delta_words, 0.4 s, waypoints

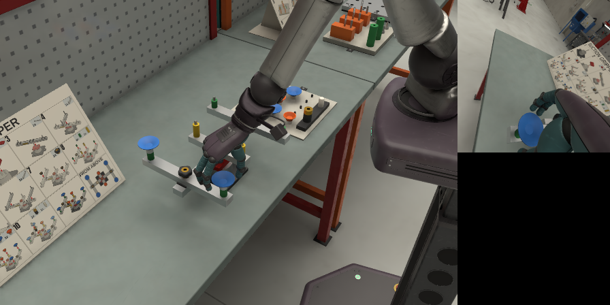R -16 751 780, 0 100 0, -91 0 -41, 64, tips 15 7 124, 24 86 125, 6 86 125, -10 40 65, -21 39 59. Base. Camera 909, 0 65 76, 100 0 0

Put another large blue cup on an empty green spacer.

R right 5 up 30 away 11 tipaway 0 close 1t500500500m500500500r500501501l500500500 B500500500
